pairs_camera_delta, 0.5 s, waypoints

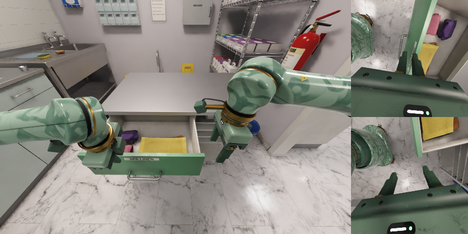R 127 94 359, -11 76 64, 0 -65 76, 66. L -186 128 378, -6 59 80, 0 -80 60, 14. Base. Head 0 40. Camera 1221, 0 -77 -64

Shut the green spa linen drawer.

R: position x=+0 y=+0 z=+0 | L: position x=+54 y=+38 z=+34 rotation rx=+8.4 ry=+2.4 rz=-1.3 | base forward=+0 left=+0 turn_left=+0.0
